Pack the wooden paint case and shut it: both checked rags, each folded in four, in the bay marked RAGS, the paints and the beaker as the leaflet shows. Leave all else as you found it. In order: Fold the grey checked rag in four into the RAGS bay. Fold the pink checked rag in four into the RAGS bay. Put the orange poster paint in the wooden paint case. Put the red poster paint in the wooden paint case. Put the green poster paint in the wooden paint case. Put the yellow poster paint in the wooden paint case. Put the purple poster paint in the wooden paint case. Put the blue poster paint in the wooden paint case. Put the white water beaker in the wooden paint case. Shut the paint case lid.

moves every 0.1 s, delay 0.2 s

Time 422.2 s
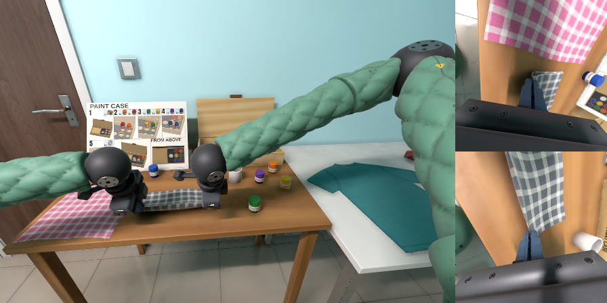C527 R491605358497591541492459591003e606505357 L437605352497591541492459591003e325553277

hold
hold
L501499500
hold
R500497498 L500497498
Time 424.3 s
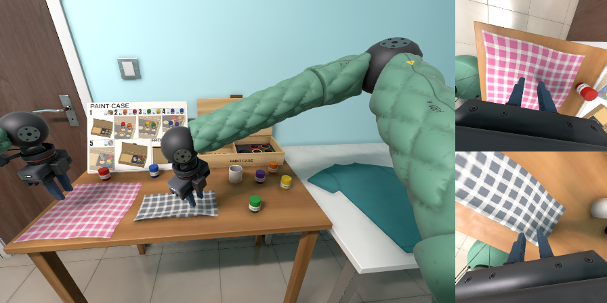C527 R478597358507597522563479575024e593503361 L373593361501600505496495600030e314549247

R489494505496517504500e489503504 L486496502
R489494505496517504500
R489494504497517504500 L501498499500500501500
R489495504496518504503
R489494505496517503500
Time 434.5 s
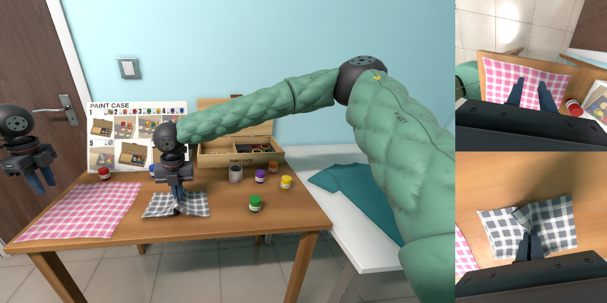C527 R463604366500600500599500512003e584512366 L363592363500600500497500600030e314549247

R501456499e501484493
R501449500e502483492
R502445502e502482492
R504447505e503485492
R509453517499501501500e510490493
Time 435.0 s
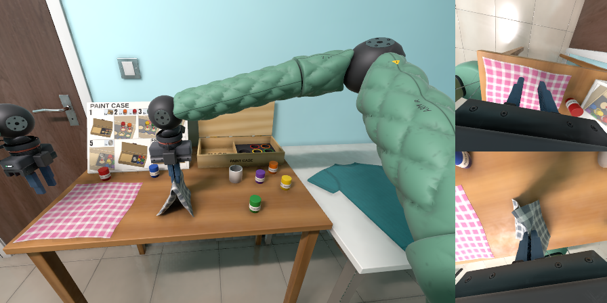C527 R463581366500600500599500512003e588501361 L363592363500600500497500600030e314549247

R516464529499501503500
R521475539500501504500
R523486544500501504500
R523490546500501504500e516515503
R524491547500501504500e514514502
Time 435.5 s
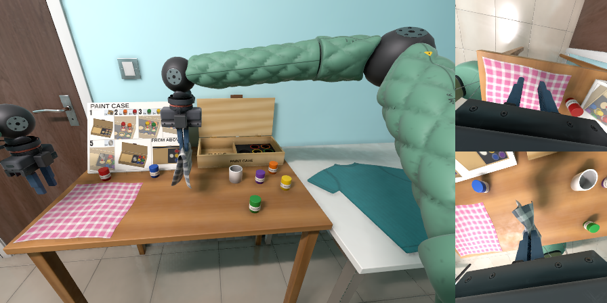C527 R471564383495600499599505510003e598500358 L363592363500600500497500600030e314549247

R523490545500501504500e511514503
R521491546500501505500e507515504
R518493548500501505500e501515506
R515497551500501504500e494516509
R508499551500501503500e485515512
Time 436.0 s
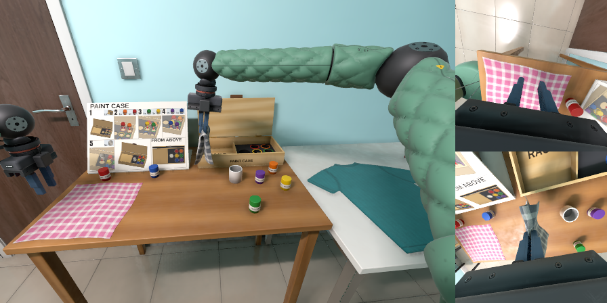C527 R483560410486599498599514508003e606507358 L363592363500600500497500600030e314549247

R504502552500500503500e478516514
R501504552501500503500e474517515
R499504550501500503500e471517515
R499503539501500503500e473514513
R500502528
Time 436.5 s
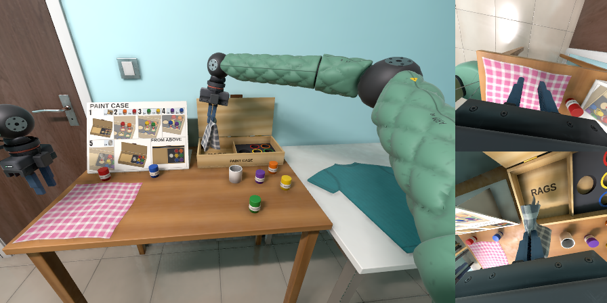C527 R485561438480598498598520508003e598513363 L363592362500600500497500600030e314549246

R500500514
hold
hold
R501498499
hold
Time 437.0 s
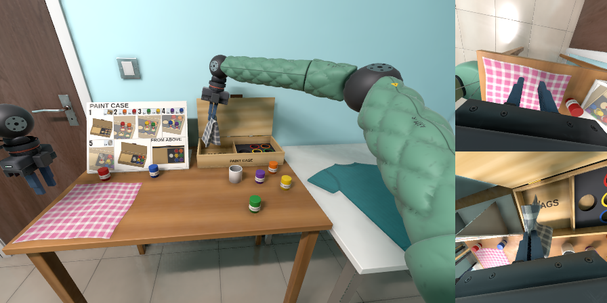C527 R484562446479598498597521508003e594515365 L363592362500600500497500600030e314549246

hold
R501499499500500501500
hold
L501498499
hold
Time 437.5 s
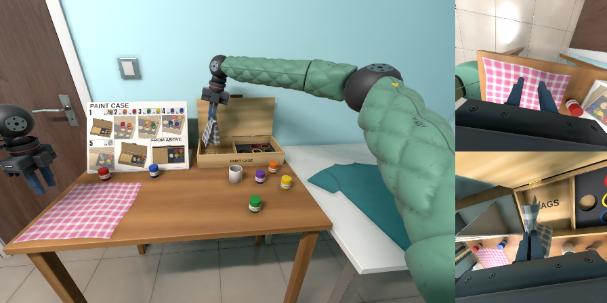C527 R484562446478598498597522508003e594516365 L363592362500600500497500600030e314549246

hold
hold
hold
hold
hold
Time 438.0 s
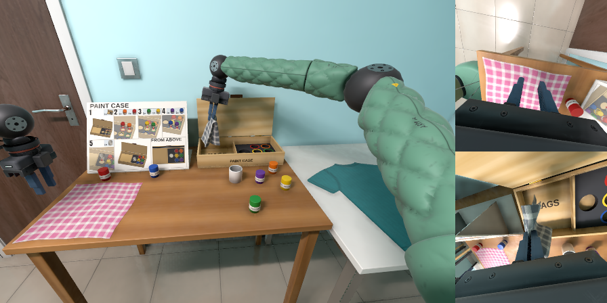C527 R484562446478598498597522508003e594516365 L363592362500600500497500600030e314549246

hold
hold
hold
hold
hold
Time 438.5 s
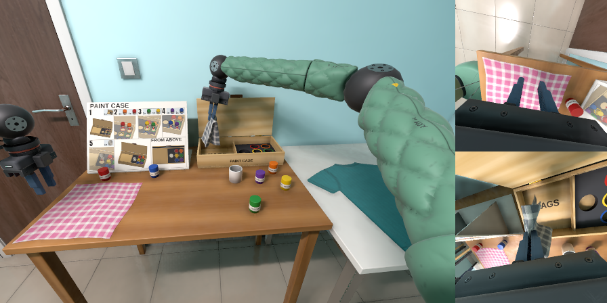C527 R484562446478598498597522508003e594516365 L363592362500600500497500600030e314549246

hold
R501511500500500501500
R500525500500500502500
R496534500499499503500e494522508
R489534500499499504500e490523509
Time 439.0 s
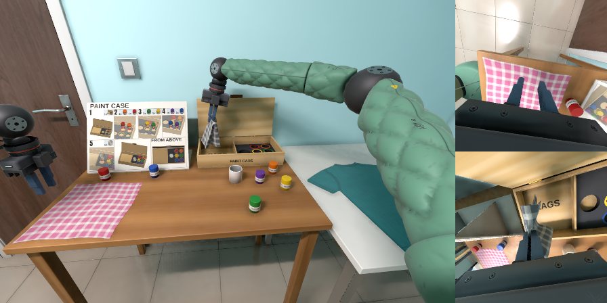C527 R484568447477597498597523508003e595519366 L363592362500600500497500600030e314549246

R478526498500499504500e482520510
R472516496500500504500e477515509
R476513496
R488513498
R505511500500500502500
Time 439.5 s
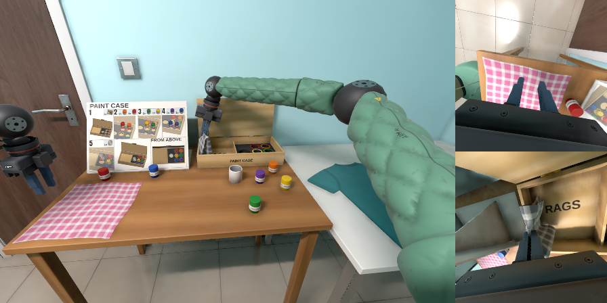C527 R473582446471596497595529508003e589526369 L363592362500600500497500600030e314549246

R520510501
R528510501500500503500
R528511501500500504500e519514498
R528515502500500505500e519516498
R527517502500500506500
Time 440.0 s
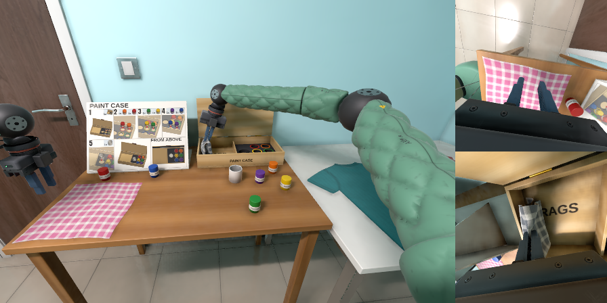C527 R482589447467594497594533508003e599531368 L363592362500600500497500600030e314549246

R526518501499500507500
R525518502499500507500
R524519502499500508500
R521517501499500508500
R518515500499500507500e513519496
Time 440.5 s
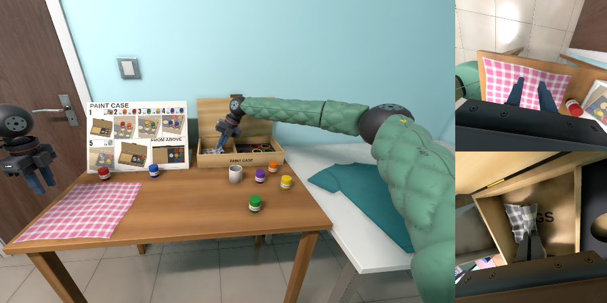C527 R495599448455589496589545508003e614542364 L363592362500600500497500600030e313549246

R514512500500500506500
R509506500
hold
hold
hold
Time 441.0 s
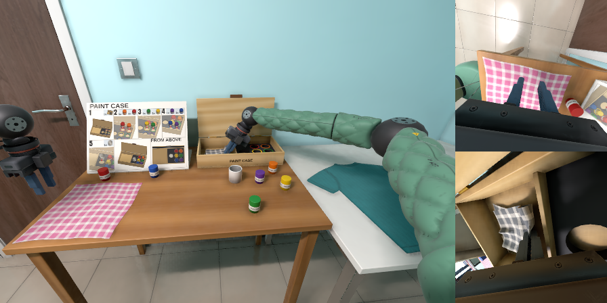C527 R501606448448585495585552508003e620548362 L363592362500600500497500600030e313549246

R501498499500500500511
hold
hold
hold
hold
hold
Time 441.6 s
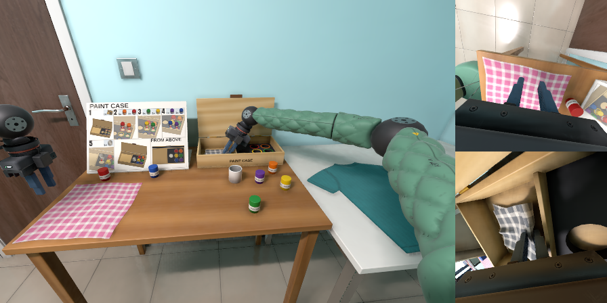C527 R501605448448585495585552508014e620548362 L363592362500600500497500600030e313549246

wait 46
R502497500
R507488500
R511479500500500499503
R510477499501500494500
R506482498502500489507
R501483497503500486500e478475507
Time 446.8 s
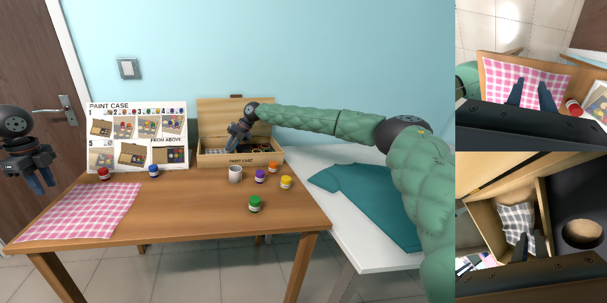C527 R504599449451587496587549508017e621544361 L363592362500600500497500600030e313549246

R500483496503500483504
R500483495503500482500
R501483495503501482504
R501485494503501483500
R501486490503499484500e473477504
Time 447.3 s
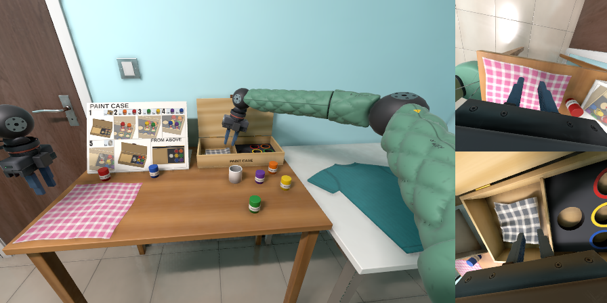C527 R505590447480598501598519509029e612529363 L363592362500600500497500600030e313549246

R501487481502495488500
R500488470500490492500
R499493459498485496500
R496497453498483499500e507499497
R488500455498483500500e501500500
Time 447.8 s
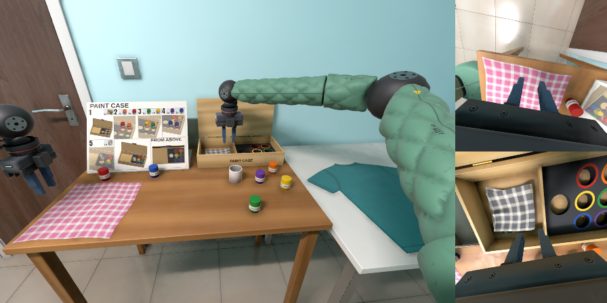C527 R504584434500600503597500524029e610519361 L363592362500600500497500600030e314549246

R479501459498483500500e492502504
R471502463498482500500e484502507
R467502468499482500500e477504510
R463501470499483500500e470503512
R460502470499483500500e467503512
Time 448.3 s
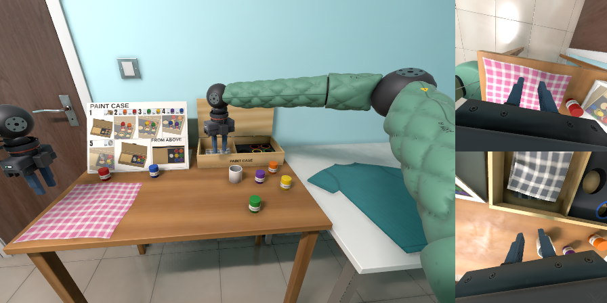C527 R491586413500600500584500554029e607518362 L363592363500600500497500600030e314549246

R459502471500483500500e465503512
R459503471500483501500e464503511
R459502471500482501500
R459502471500482500500
R458502470500483500500e459504509
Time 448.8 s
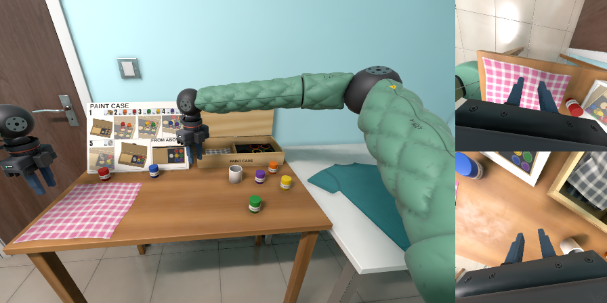C527 R468588397500600500561500579029e591517366 L363592363500600500497500600030e314549247

R460502471500483501500e459505508
R460501471500482501500e458507507
R459502471500482500500e456507506
R459502472500483500500e455508505
R459502471500483501500e456507503
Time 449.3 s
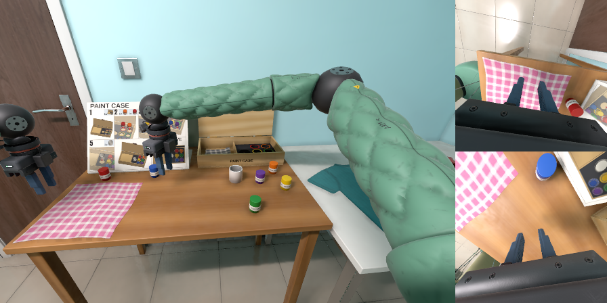C527 R445589381500600500531500595029e570518370 L363592363500600500497500600030e314549247

R460502470500483501500
R462502472500484500500
R469501478500487500500
R478500484500490501500e471506499
R490499491500495501500e483503499
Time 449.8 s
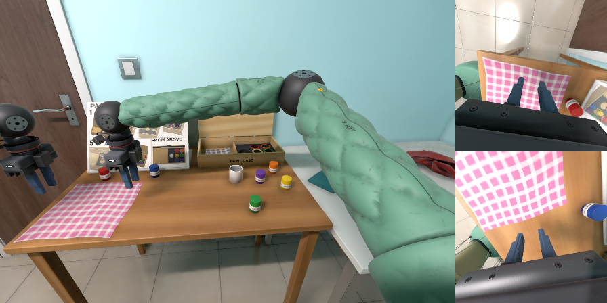C527 R424591367501600500501500600029e549520370 L364592363500600500497500600030e314549247

R498498497e492506501
hold
hold
hold
hold
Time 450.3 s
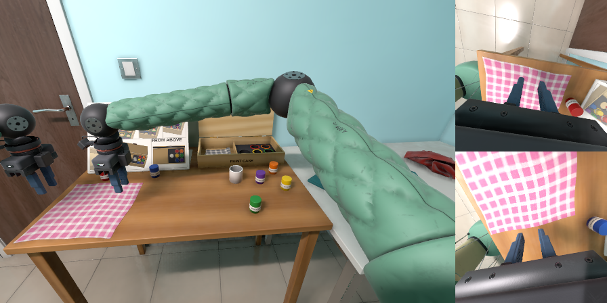C527 R420592365500600500497500600029e546520370 L364592363500600500497500600030e314549247

hold
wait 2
R501509499500499500500 L503508498
R500521499 L504519497500499500500
R499528500500499500500 L505527497500498500500
R499529500500499500500e489518503 L505528497
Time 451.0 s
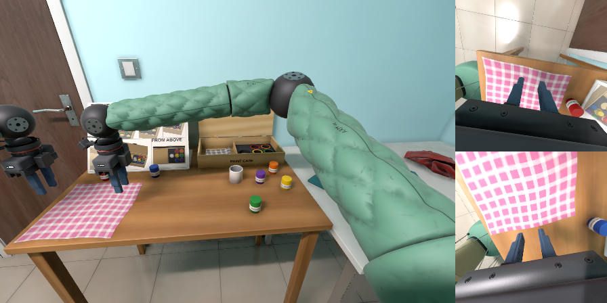C527 R420595365500600500496500600029e546523371 L364595362500600500497500600030e314551247

R500525499 L504524497
R501517499 L502516498e501505504
R501510499 L502510498e501502504
R501505499 L502505499
R501503499 L501503499
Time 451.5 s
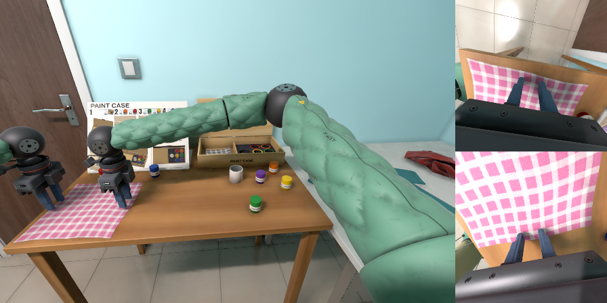C527 R420608364500600500495500600029e544529372 L366608361500600500495500600030e314554246

R501503500 L501503500
hold
hold
R501503500500500500490 L501502500500500500490
R501503500500500500490 L501502499500500500490
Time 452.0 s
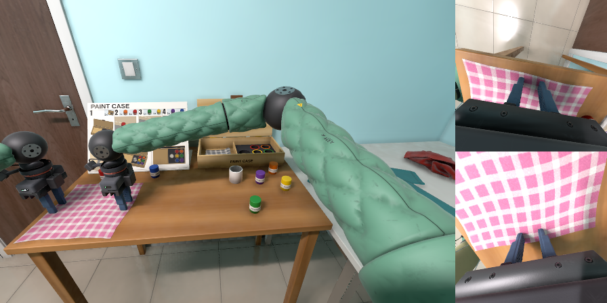C527 R419610365500600500495500600029e543530372 L365610362500600500495500600030e314555246

R501502500500500500490 L501502499500500500490
R501502499500500500490 L501502500500500500490
R501503499500500500490 L501502500500500500490
R501503500500500500490 L501502499500500500490
R502502500500500500494 L501502499500500500492
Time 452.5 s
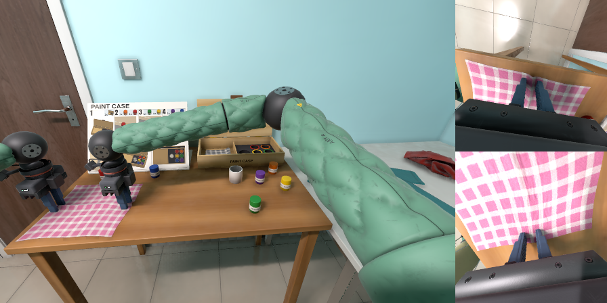C527 R419610365500600500495500600020e543530372 L365610362500600500495500600020e314555246

R502502499500500500495 L501502500500500500495
hold
hold
hold
hold
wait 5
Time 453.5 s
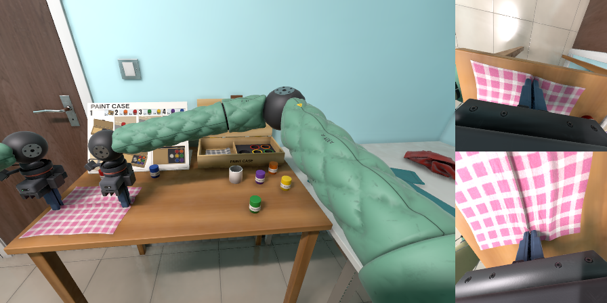C527 R419610365500600500495500600003e543530372 L365610362500600500495500600003e314555246

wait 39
L500501499
R502496499 L500495499
R502489499 L501488499
R501485499 L501484499
R502486499 L501485499
R502491499 L501491499
hold
R501499500
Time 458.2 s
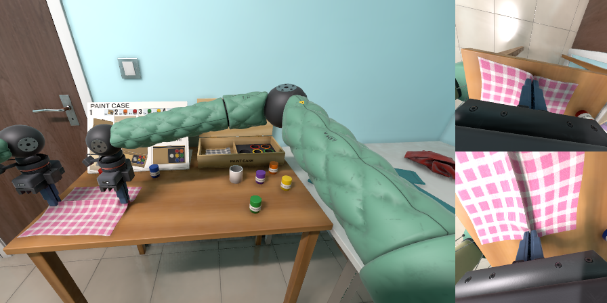C527 R420605365500600500495500600002e544527371 L366604361500600500495500600002e314553246

L501498500
hold
R501496499 L501496500
R501487502e496499499 L500487502
R501476507e498494498 L500475506
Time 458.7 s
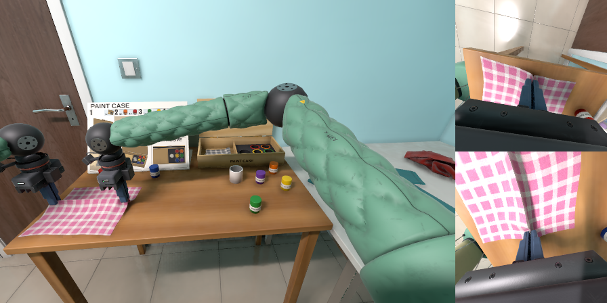C527 R420604365500600500495500600002e544527371 L366604361500600500495500600002e314553246

R501466513e498490497 L500465512
R500459518e497488496 L500459518
R500459521e496490496 L500459522e509485528
R500462523e495492497 L499461524e511485528
R500469520e494496498 L500469520
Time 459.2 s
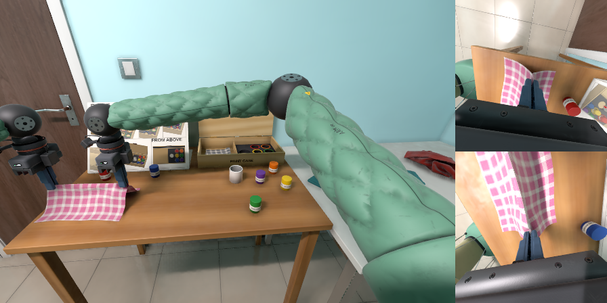C527 R419588371500600500495500600002e545519369 L365588368500600500495500600002e317546254

R500481512501500500500e494498498 L500481512
R501499500504500500500e495500499 L501499500504500501500
R502515488508500501500e496502500 L501515487508500501500
R502523478511500501500e496501500 L501523477510500501500
R503525473512500501500e493497498 L502525473512500501500
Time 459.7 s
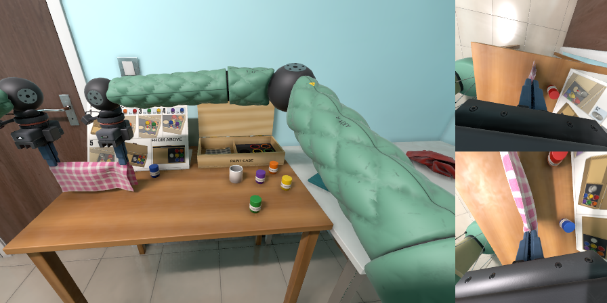C527 R419580377500600504495496600002e545515368 L365580374500600504495496600002e317545254

R503525471512500500500e489496497 L503525471513500500500
R503525471512500500500 L503525471512500500500
R503523471512500501500 L502524471512500501500
R503523472510500501500 L502524472511500501500
R503523472509500500500 L503523471510500500500
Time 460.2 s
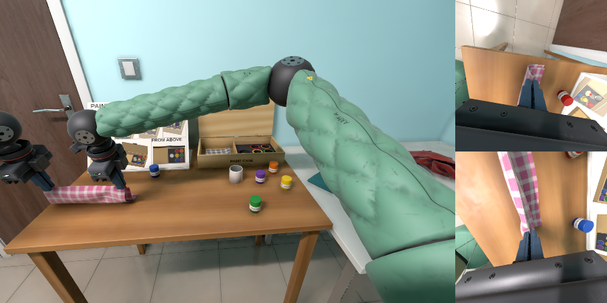C527 R420594363499596526495473596002e542511366 L366594360499597526495474596002e311553230

R503521474509500500500 L503521473508500500500
R502518477507500500500e478500495 L502518477507500501500
R502513482505500500512 L502513482506500501511
R502506490503500500500 L501506490
R502501497 L501501497501500500500
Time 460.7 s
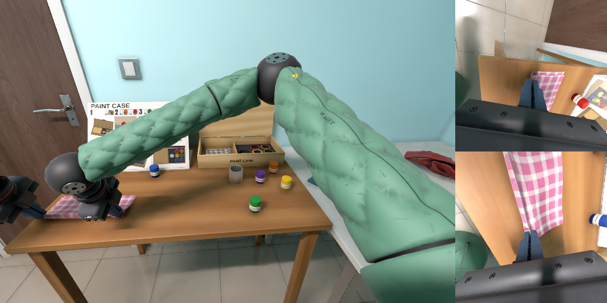C527 R420606350498591542495458591002e532509364 L366606346497591542495458591002e309558211

hold
hold
hold
R501497498 L501496497
R500489493498500500500 L499488493498500500500
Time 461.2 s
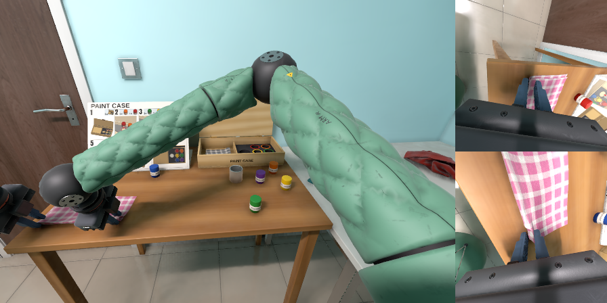C527 R421607348498590543495457590014e532509364 L366607345498590543495456590013e309558209

R498482489497502501500 L495478490495500500504
R496484493496508502500 L483472496492500500500
R495491500496514503503 L470470506490500499508
R493495504496516503500 L463469513488500499500e501489523
R491495505496517503504e488507500 L462470514488500500503
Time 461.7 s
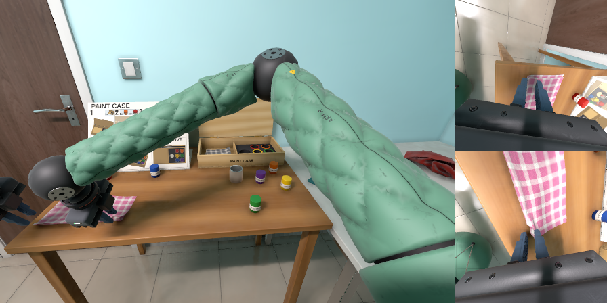C527 R419602345499592539504461592014e531509364 L360598343498594535495465593022e309556211

R490494505496517504500e486506499 L462468513488500500500
R491493505497517504500 L462467512488500500504
R491494505496518504500 L462467513488500500500
R490494505496518504504 L463469513489499500500
R490495505496517503500 L470475510491499500500
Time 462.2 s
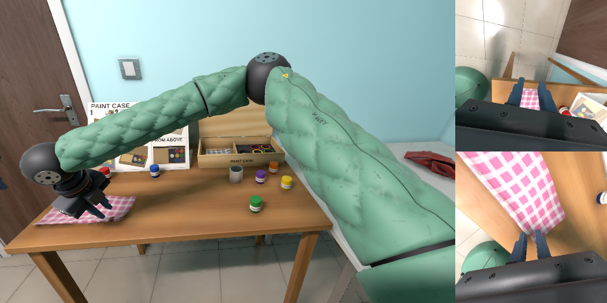C527 R414600348505595531536469588018e528511363 L339581351500599513495487599028e311549225

R490495505496517503500 L478481507493500501500
R490494505497517504500 L490489503
R490494505497517504503e489507499 L498495500499500501500
R490494505496517504500
R490494505496518504500
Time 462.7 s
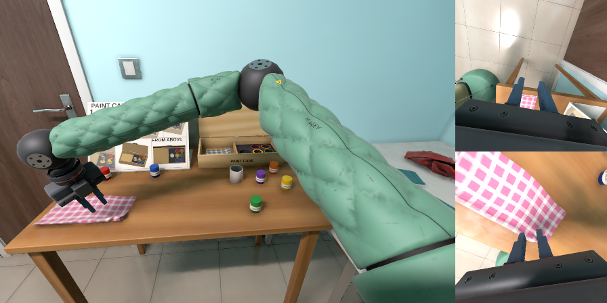C527 R408597351508597522565479573025e524513363 L326572355500600500495500600028e312546232

R490495505496518504500
R490494505497517504503
R489494505497517504500
R489494505496517504500e488508499
R489494505496517504500
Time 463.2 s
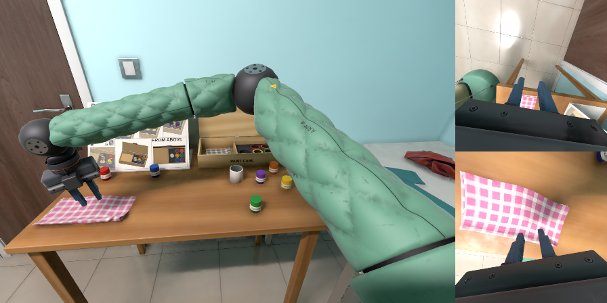C527 R401595355507599512587488548028e521517363 L326572355500600500495500600028e312546232

R489493505496517504503
R490494505496517503500
R491495505497516503500
R492495504497513503500
R494496503498509503500
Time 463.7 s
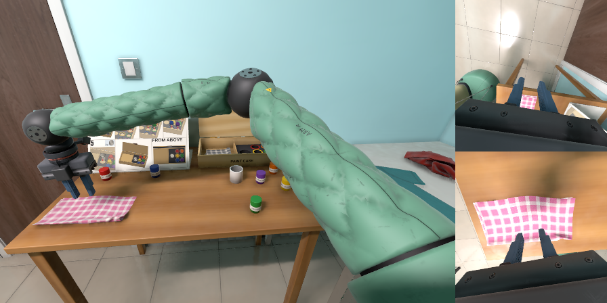C527 R395593358503600503598497517031e519519363 L327572355500600500495500600028e312546232

R497497501499505502500
hold
hold
hold
hold
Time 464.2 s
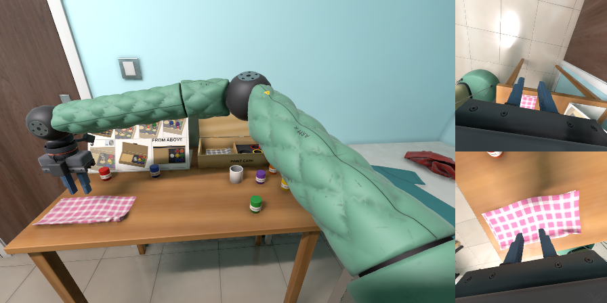C527 R392592359500600500600500505031e519520363 L327572355500600500495500600028e312546232

R504509500500499500517e493508500
R505520500500498500528
R505526501
R505527501500499500500
R504524500
R502517499e491512500
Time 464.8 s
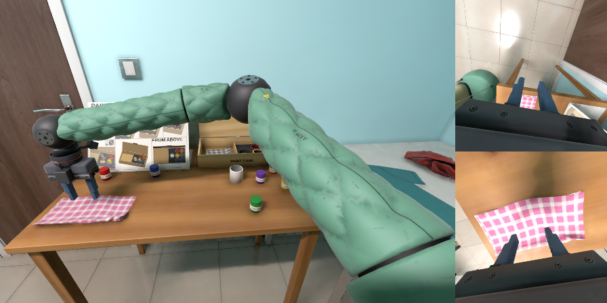C527 R394601360500600500600500507059e519525365 L327572355500600500495500600028e312546233

R501511499e491509499
R501504499e492510500
R501502499
R501502500
R501502500
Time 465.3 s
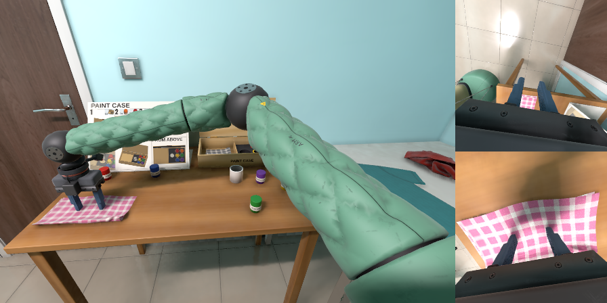C527 R394609360500600500600500508059e519527365 L327572355500600500495500600028e312546232

R501503499
hold
R501503500500500500490
R501503500500500500490
R501503499501500500490
R501503499501500500490
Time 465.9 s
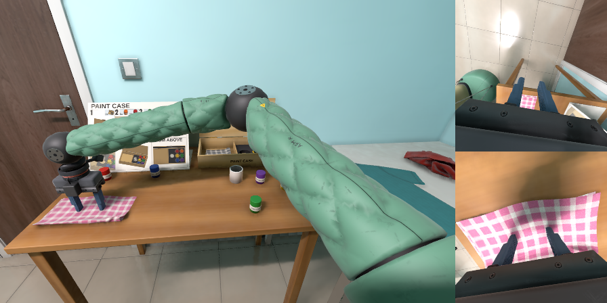C527 R394609360500600500600500508050e518528366 L326572355500600500495500600028e312546233

R501503499500499500490
R502503499500499500490
R502503499500500500500
hold
R501503499500500500490
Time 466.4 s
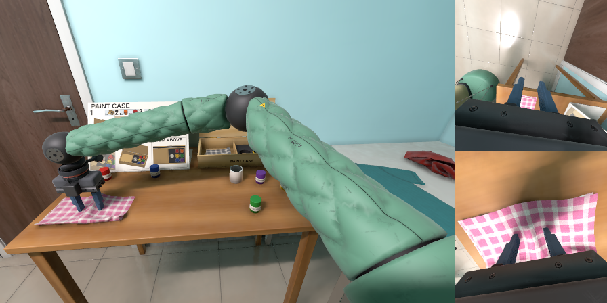C527 R394609360500600500600500508049e518528365 L326572355500600500495500600028e312546233

R501503499500500500490
R501503499500500500490
R501503499500500500490
R502503499500500500490
R502503499500500500490
